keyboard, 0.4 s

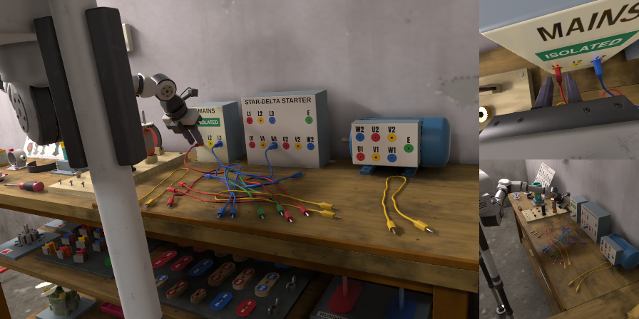R -172 260 1252, 26 84 48, 87 1 -49, 24. Base. Camera 343, -3 26 96, 99 11 0

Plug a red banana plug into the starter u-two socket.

> a14 r29 s67 k1 q19
